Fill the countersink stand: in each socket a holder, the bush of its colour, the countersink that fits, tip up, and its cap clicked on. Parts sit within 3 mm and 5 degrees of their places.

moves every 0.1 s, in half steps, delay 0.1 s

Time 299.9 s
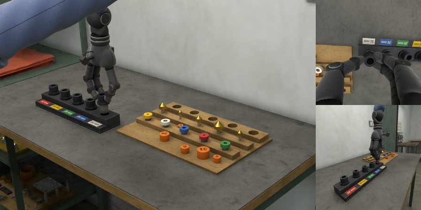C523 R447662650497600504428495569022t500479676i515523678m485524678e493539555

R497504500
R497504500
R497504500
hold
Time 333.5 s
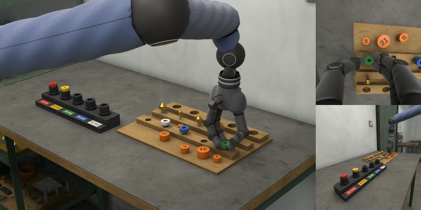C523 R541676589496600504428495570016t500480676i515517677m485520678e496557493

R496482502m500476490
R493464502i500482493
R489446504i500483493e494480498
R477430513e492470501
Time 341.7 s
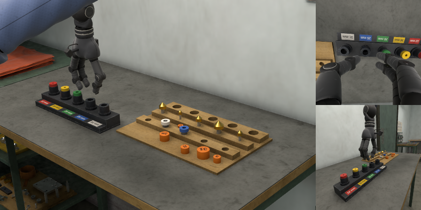C523 R436659665498600506428494569043t500467676i515532678m485532678e487535573

R588498442e527508410
R591496441e525510408
R591498441e520512412
R591496441497500500500e518512415
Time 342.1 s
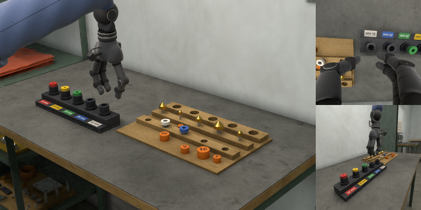C523 R456659652498600506428494569043t500467676i515532678m485532678e493536554

R591498441e514514420
R590496443e511514423
R590498443e509514423
R591496441e506514426
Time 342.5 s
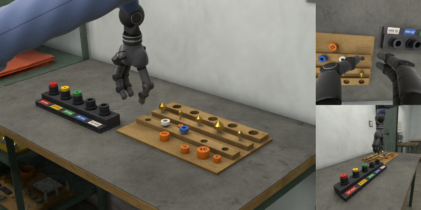C523 R476659640496600505428494569043t500467676i515532678m485532678e496539536

R592498440e504514430
R588496442e502514438
R587496443498500499500e501514446
R579498447e500514454
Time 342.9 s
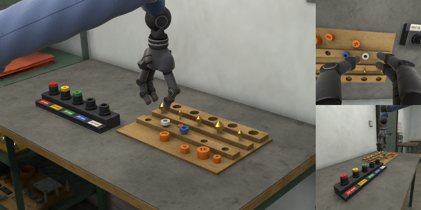C523 R495659627496600505428494569043t500467676i515532678m485532678e496541520

R572500452e500514464
R556506463498502499500
R540512475
R521526486
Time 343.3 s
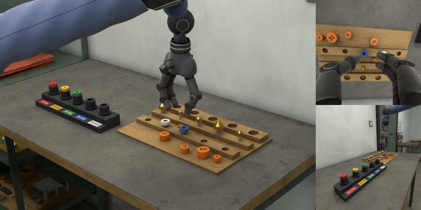C523 R510660618496600505428494570043t500467676i515532678m485532678e496544511

R508536493
R501538498
R497532500
R497518500e504508508
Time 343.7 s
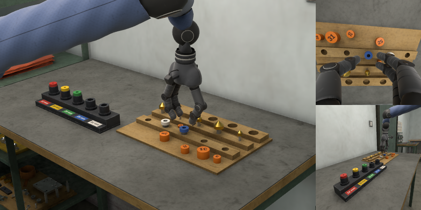C523 R512668616496600504428494570043t500467676i515532678m485532678e498548510

R497508500
hold
hold
hold
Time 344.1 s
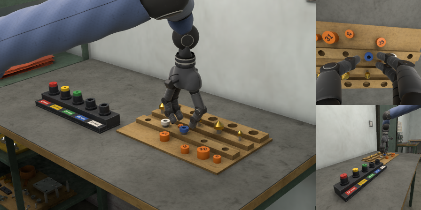C523 R512670616496600504428494570043t500467676i515532678m485532678e498549511

R497504500t500504501i500495500m500495500
R496510502
R497516500t500504500i500495500m500494500
R497518500t500506500i500495500m500494500
R496518499t500506500i500495500m500495500
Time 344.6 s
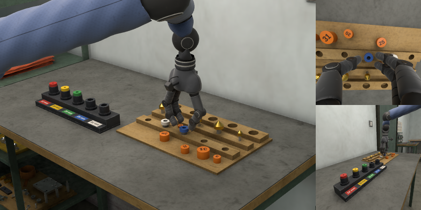C523 R512673616496600504428494570035t500470677i515528678m485528678e499550512

R497512500i500495500m500494500
R497506500t500506500i500495500m500494500
Rt500506500i500495500m500494500
R497498500t500503500i500495500m500499500
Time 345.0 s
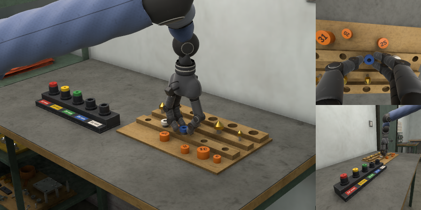C523 R512676616496600504428494570023t500476677i515522678m485522678e499552512

Rt500500499i500495500
Rt500512495i500493497m500490496
R497498500t500522490i500486494m500482493
Rt500523490i500486493m500482493
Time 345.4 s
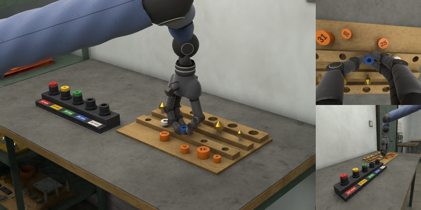C523 R512677616496600504428494570018t500479676i515518678m485520678e499552512

R497492500t500521491i500486494m500482493
R497482500t500520492i500487495
R493462502
R489444504e491474498
